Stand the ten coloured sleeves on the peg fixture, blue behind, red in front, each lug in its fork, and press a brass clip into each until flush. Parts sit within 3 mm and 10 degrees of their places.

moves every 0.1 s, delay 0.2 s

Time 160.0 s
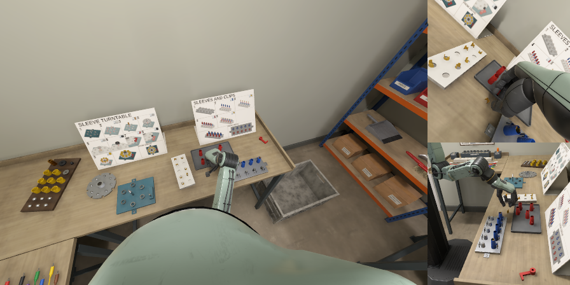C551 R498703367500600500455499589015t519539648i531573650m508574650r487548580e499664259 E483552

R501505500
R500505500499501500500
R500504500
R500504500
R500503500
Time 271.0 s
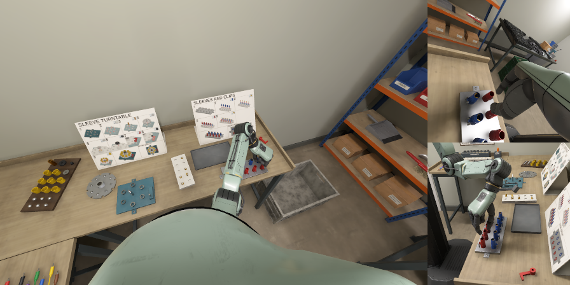C551 R565694371502600499594497465013t519533648i521579650m508552584r487548576e511648297 E483552

R436495502497476503500m500500503
R436497501498475502500
R436498500499474502500
R435500499499473503500
R435501499499472503500m499500501
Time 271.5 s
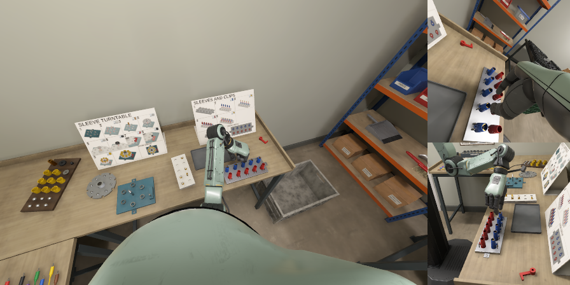C551 R531690372501600495600500508013t519533648i521579650m508552589r487548580e499655287 E483552

R435501498500471502500
R435501497501471502500
R435503495501470502500
R436505494502470502500
R436509493503470502500
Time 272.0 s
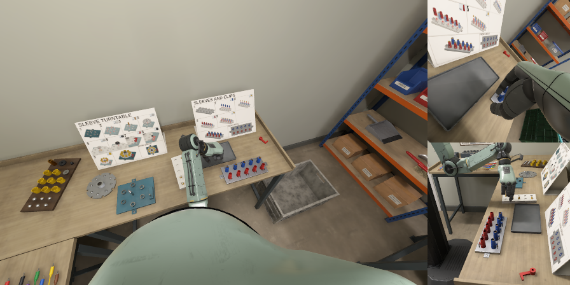C551 R495690372501600495581502558013t519533648i521579650m508552590r487548580e490660275 E483552

R438513492503471502500
R448518491502475502500
R459523492502480502500
R475524495501488502500
R489520497500494502500
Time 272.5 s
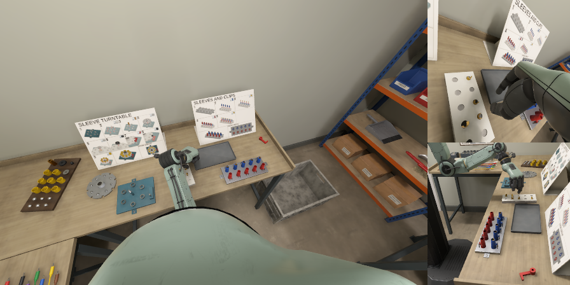C551 R462698367502600500539499592013t519533648i521579650m508552590r487548580e488663262 E483552

R497513499
hold
R500500500
hold
R499501501t501501500i500499500
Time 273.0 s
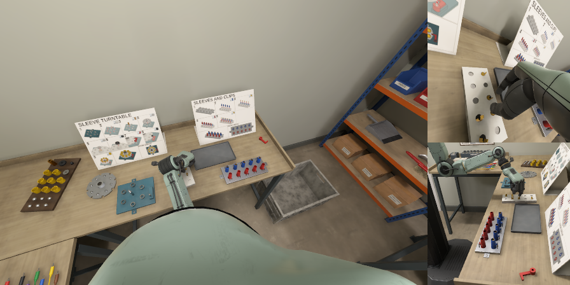C551 R459704367500600500534500594013t519533648i521579650m508552590r487548580e489663260 E483552

R497506504t500504500i500495500
R495511507500501500500
R497514506t500504500i500496500
R499514503t500501500
R500509500t501505499i501494499m500500498r500500498
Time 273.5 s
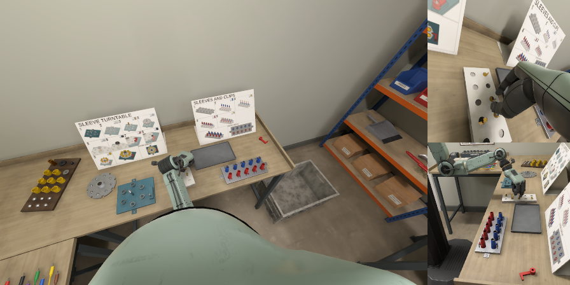C551 R458707369500600500535500594008t519537648i521575650m508552590r487548580e488663262 E483552

Rt500501500i500499500m500501500r500501500
Rt500502500i500497500r500500499
Rt500499501i500502501m500500501r500500501
Ri500499500
Rt500503500i501496500
Rt500505500i501495500
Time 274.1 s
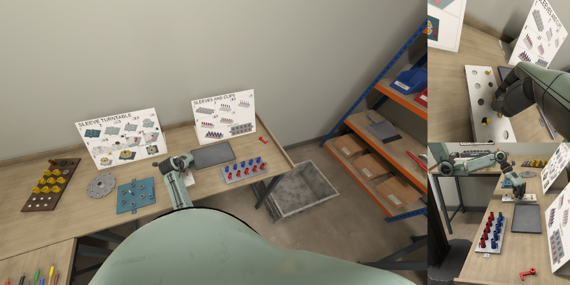C551 R458710369500600500535500594004t520539649i521572650m508553589r487549579e488663262 E483552

Rt500505500i501495500
Rt500505500i500495500
Rt500505500i500495500
Rt500501500i500498500
R500500500t500502499i501497499m500500499r500500499
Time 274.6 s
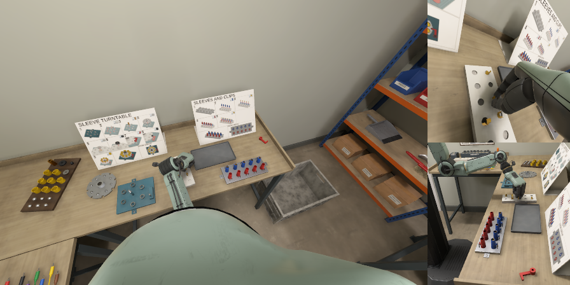C551 R458710369500600500535500594000t520544649i522566651m508552589r487549580e488663262 E483552

R500500500500501500500m500500497r500500497
R500499500500504500500t500505499i500495499
R499499500500509500500m500500497r500500497
R499499500500516500500
R499499501500522500500
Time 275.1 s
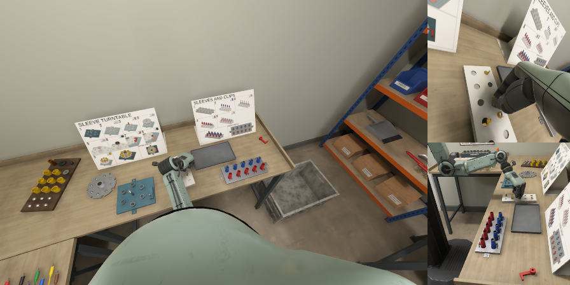C551 R458710369500600500540500592000t519545649i522565651m508552587r487549577e488663262 E483552

R499500501500527500500
R499500501500530500500
R499500501499528500500
R499500501499525499500
R499500500499519499500
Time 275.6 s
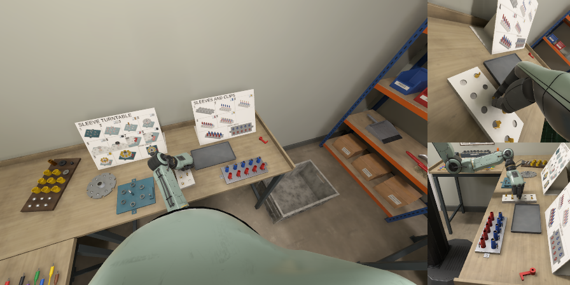C551 R457710369499600501577500564000t519545649i522564651m508552585r487549576e481660270 E483552

R500500500500512500500
R500501500500506500500
hold
hold
R500500500t501503499i501497499
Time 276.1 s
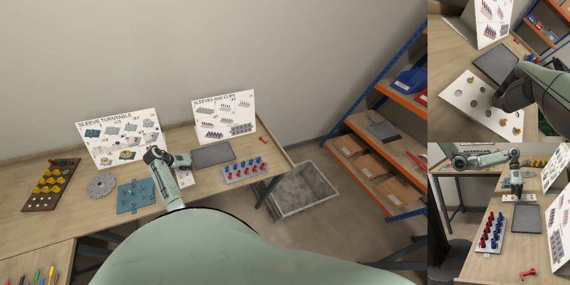C551 R457710369500600501591500542000t519545649i522564651m508552585r487549576e476657278 E483552

R500500500500500500500t500501500i500499500
R500500500t500499500i500501500
hold
Ri499503500
Rt500500499
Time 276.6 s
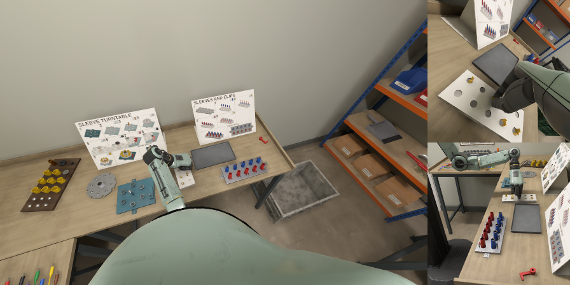C551 R457710369500600501591500542000t519543650i522563651m508552585r487549576e475657279 E483552

Rt500498499i499507500
R499499500t501494499i498516500m500500501r500500501
R500491500t500493500i498516498m500500503r500500503
R500480501t500496500i499507499
R499467505499496501500t500501500i500499500m500500502r500500503
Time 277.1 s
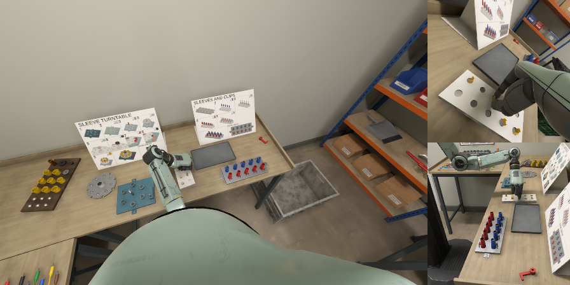C551 R457709369500600500591500542004t519539649i521572650m508552586r487549576e475656279 E483552

R498458510498490501500m500500501
R498462515496481502500m500500501
R497470519494472503500m500500501
R497479519494466503500i500499500
R497489517495462503500
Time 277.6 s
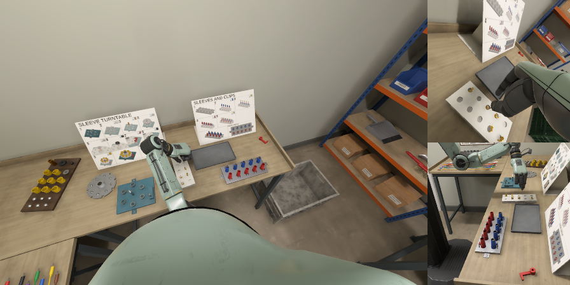C551 R456691374498600496580504560006t519539649i521574650m508552589r487549580e475655281 E483552

R497497516497461503500
R497501514500461503500
R497506512502463503500
R497510511505464503500
R498514510506466503500
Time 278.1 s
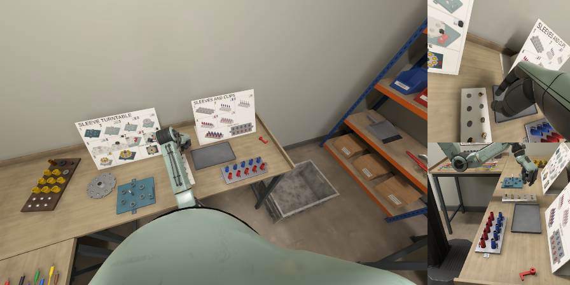C551 R454687383500599488519512597005t519539649i521574650m508552589r487549580e481655284 E483552

R499523507507469502500
R499532505507473502500
R500532503505483502500
R500526500503493502500
R500516499
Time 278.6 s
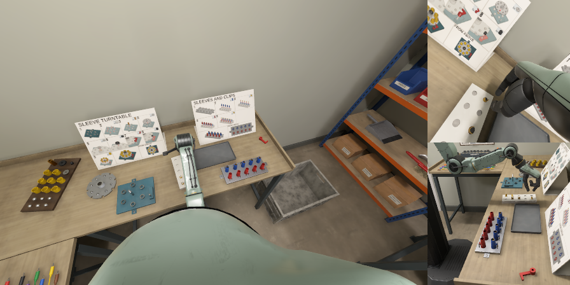C551 R453698388501600499462502593005t519539649i521574650m508552589r487549580e487657281 E483552

R500506499500500501500
hold
R500500499500500500500
R500501500
R496506501
R491511502
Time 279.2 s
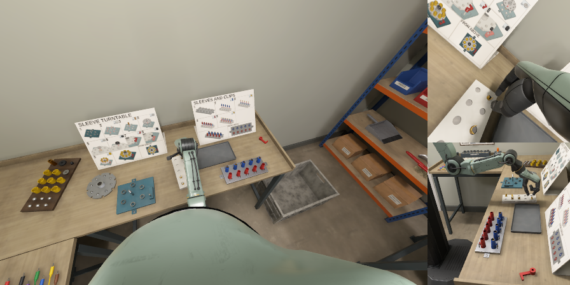C551 R453704388500600500459500591005t519539649i521574650m508552589r487549580e489658279 E483552

R493514502
R497514501
R500509500
R500503499
hold
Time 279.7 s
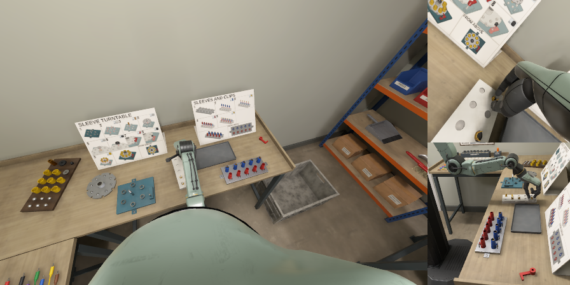C551 R451710389500600500459500591005t519539649i521574650m508552589r487549580e488658280 E483552

hold
Rt500501500i500499500
Rt500505500i500496500
hold
Rt500505500i501495500
Rt500504500i501495500
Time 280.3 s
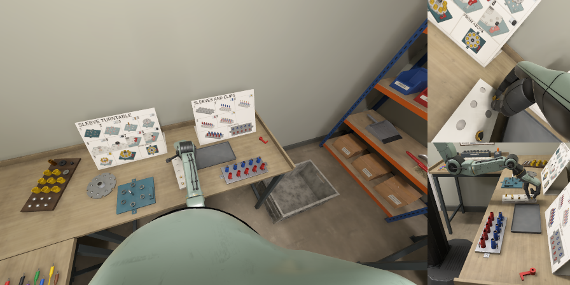C551 R451710389500600500459500591002t519541649i521572650m508552589r487549580e488658279 E483552

Rt500504500i501495500
Rt500504500i500495500
R500500500500499500500t500501499i500498499
R500500500500496500500t500502499i500497499m500500498r500500498
R500500500500492500500m500500497r500500497
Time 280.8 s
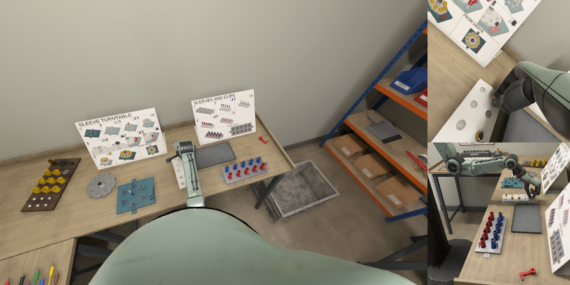C551 R451710389500600500459500591000t519546649i522566651m508552589r487549580e488658280 E483552

R501499501500487500500t500504499m500500497
R501499501500482500500m500500498r500500498
R501500501500477500500
R501500501500473500500
R501500501499472500500
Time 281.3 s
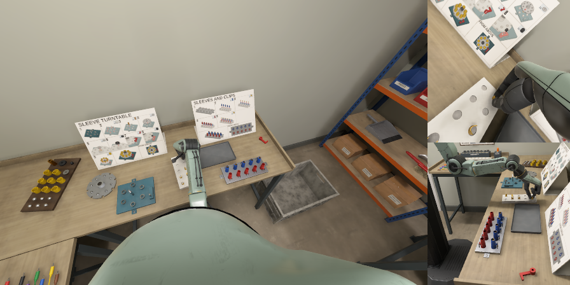C551 R451710389500600500438500579000t519546648i522566651m508552586r487549576e489657283 E483552

R500499501499472500500
R500499501500472500500
R500500501500472501500
R501500501499472500500
R501499502499473500500
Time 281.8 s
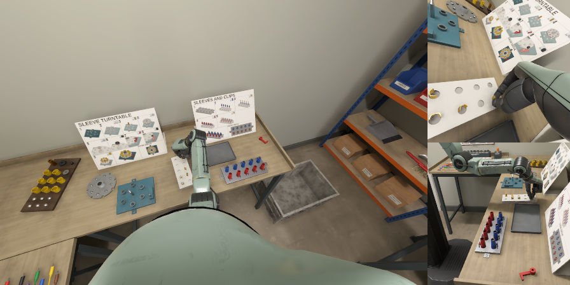C551 R451710389500600501407500536000t519546648i522566651m508552586r487549576e490651296 E483552

R500500502499476500500
R500500501500479500500
R500500500500484500500
R500500500499490500500
hold
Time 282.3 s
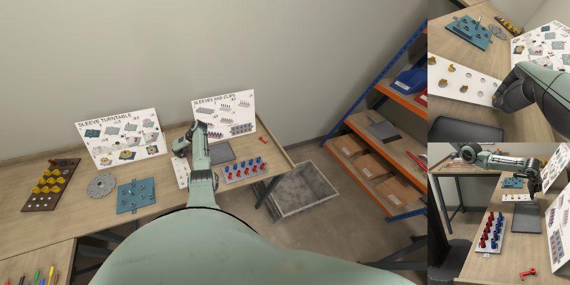C551 R451710390500600501400500490000t519546648i522566651m508552586r487549576e490638312 E483552

R500500500500499500500
hold
hold
Rt500501500i500498500
Rt500499500i500499500
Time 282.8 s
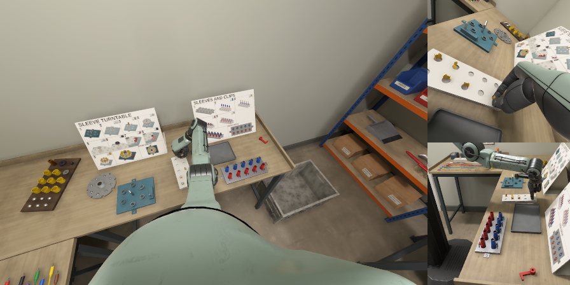C551 R451710390500600500401500484000t519546648i522566651m508552586r487549576e489634317 E483552

Ri500501500
Rt500499500
Rt500499500i500502500
R499500500i500502500
Rt500495500i499506500
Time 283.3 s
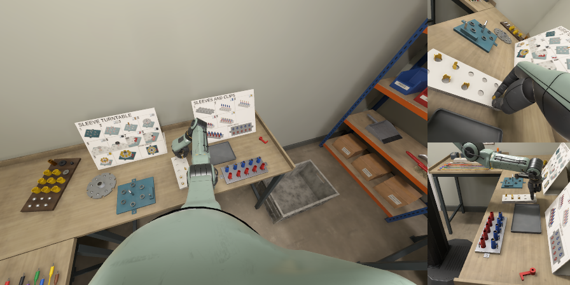C551 R451710390500600500401500484000t519545649i522567651m508552586r487549576e489634316 E483552

R500499500t501494500i499509499m500500502r500500502
R500490500t501496500i499509499r500500503
R500479500i499503500m500500503
R499465498498503499500i500499500r500500502
R499457495496507497500
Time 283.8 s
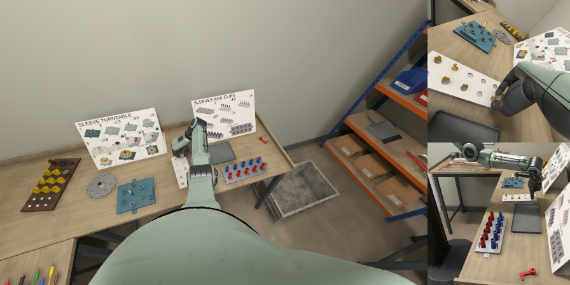C551 R451707390500600500401500484006t520539649i521576650m508552588r487549578e489635316 E483552

R498464492496513495500i500498500m500500501
R498477488496518494500
R499483486497519493500
R500486485498521492500
R500491483499526492500
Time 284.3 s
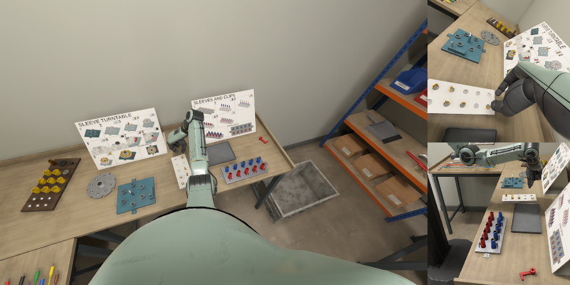C551 R451690385507600494400507506005t520539649i521574650m508552590r487549580e488641309 E483552

R500495480500530493500
R502499477501534494500
R503501474502537495500
R504503472504538496500
R506505470505537498500
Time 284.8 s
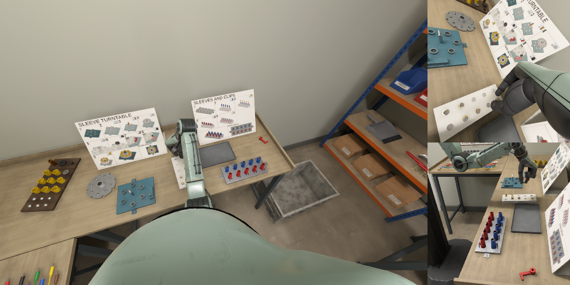C551 R452686374514598487421519558005t520539649i521574650m508552590r487549580e487653292 E483552

R507506469506536500500
R507509468507534501500
R507511467507532502500
R509517466508529503500
R510527465508527503500
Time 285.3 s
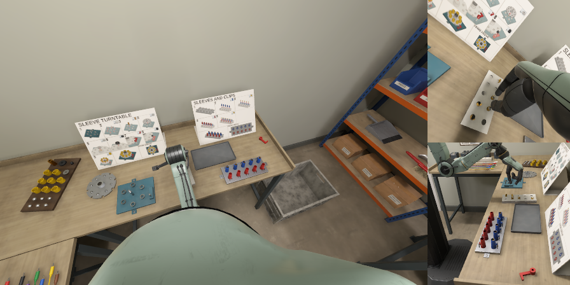C551 R455689358506599491477510597005t520539649i521574650m508552590r487549580e489663264 E483552

R508532470505521503500
R505529482502511501500
R502521494
R500510499
R500502500500500500500
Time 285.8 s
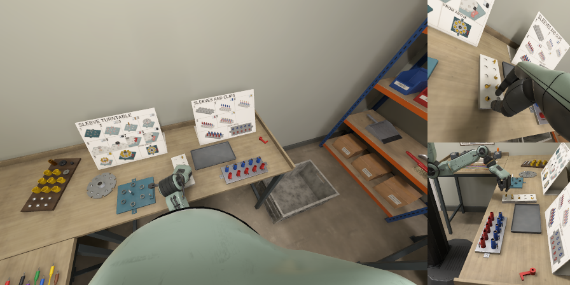C551 R458703344500600500514500599005t520539649i521574650m508552590r487549580e498665240 E483552

hold
hold
hold
R495502504
R492504507
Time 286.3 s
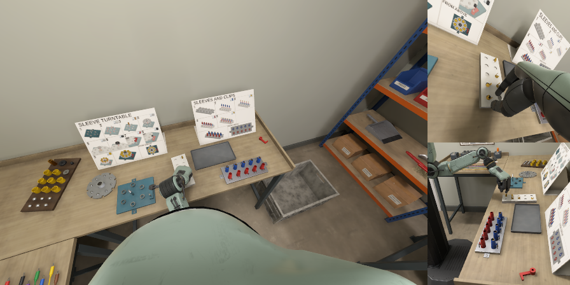C551 R458704344500600500514500599005t520539649i521574650m508552590r487549580e499665239 E483552

R494508505
R498513501
R500513499
R501511499
R500506500
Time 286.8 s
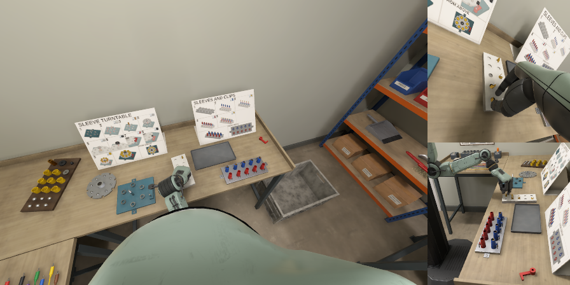C551 R456708345500600500514500599005t520539649i521574650m508552590r487549580e498665241 E483552

hold
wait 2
Rt500503500i501497500
Rt500505500i501495500
hold
R499500500t499504500i500495500
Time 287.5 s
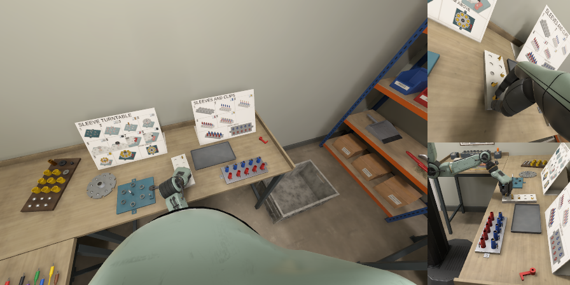C551 R456710345500600500514500599003t520541649i521572650m508552590r487549580e498665240 E483552

Rt499504500i500495500
R500500500t500504500i501495500
Ri501495500
R500500500500501500500t501502499i501497499m500500499r500500499
R500500500500505500500i500497499m500500497r500500498
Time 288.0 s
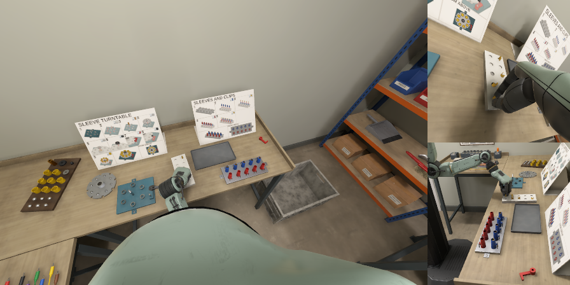C551 R456710345500600500514500599000t519546649i522566651m508552590r487549580e498665241 E483552

R500499500500510500500i500497498r500500497
R500499500500516500500i500500499m500500497r500500497
R499500500500522500500
R499500500499527500500
R499500501499530500500
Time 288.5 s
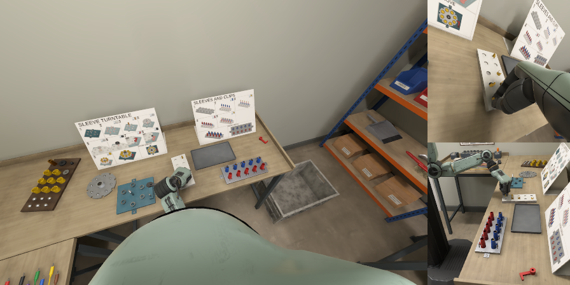C551 R456710345500600500533500595000t519543649i522562650m508552586r487549576e497665243 E483552

R498500501500529500500
R498500501500525500500
R499500500499518500500
R500501500499512499500
R500501500499506499500
